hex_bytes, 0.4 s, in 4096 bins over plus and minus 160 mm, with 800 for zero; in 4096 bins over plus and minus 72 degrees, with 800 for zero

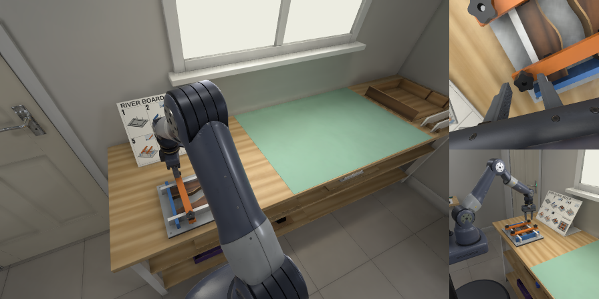R -196 648 525, 0 100 -1, 23 -1 -97, 41. Base. Camera 1524, 0 71 71, 100 0 0

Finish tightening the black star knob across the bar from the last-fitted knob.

8097F98BA8078047FDFCD800800800
